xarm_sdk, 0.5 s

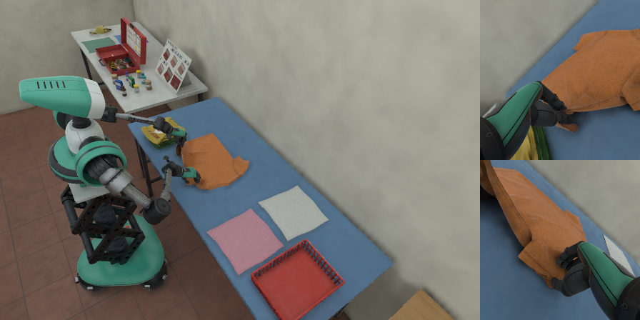R 467 -121 18, 12 0 -99, 99 -4 12, 28, tips 15 27 124, 21 70 125, 4 69 125, -13 70 122, -27 72 110. L 511 94 110, 3 1 -100, -100 9 -3, 0, tips 14 -42 125, 21 -52 126, 5 -51 126, -13 -47 122, -28 -48 109. Base. Camera -50 -1226 1395, 44 56 -70, 83 -56 7
right.set_servo_cartesian([466.7, -120.6, 17.9, 173.1, 0.0, 87.7])
right.set_gripper_position(247)
right.move_thumb(14.9, 26.9, 123.9)
right.move_index(20.9, 70.4, 125.5)
right.move_middle(4.2, 69.2, 125.2)
right.move_ring(-12.6, 69.8, 121.8)
right.move_little(-27.5, 71.8, 109.5)
left.set_servo_cartesian([510.9, 94.4, 110.2, -178.5, 0.5, -95.3])
left.set_gripper_position(0)
left.move_thumb(14.2, -41.5, 125.0)
left.move_index(21.4, -51.9, 126.1)
left.move_middle(5.5, -51.2, 125.6)
left.move_ring(-12.6, -46.8, 121.7)
left.move_little(-28.0, -48.5, 109.3)
base.move(0.0, 0.0, 0.0)

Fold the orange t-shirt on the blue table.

right.set_servo_cartesian([469.6, -121.2, 14.9, 173.2, 0.1, 87.6])
right.set_gripper_position(125)
right.move_thumb(14.7, 32.9, 124.5)
right.move_index(20.9, 60.0, 125.9)
right.move_middle(4.2, 61.3, 125.3)
right.move_ring(-12.6, 60.1, 121.8)
right.move_little(-27.6, 62.0, 109.6)
left.set_servo_cartesian([511.2, 94.3, 110.2, -178.5, 0.5, -95.3])
left.move_thumb(20.5, -83.1, 100.6)
left.move_index(18.4, -28.3, 114.1)
left.move_middle(5.0, -39.4, 119.5)
left.move_little(-28.0, -48.4, 109.3)
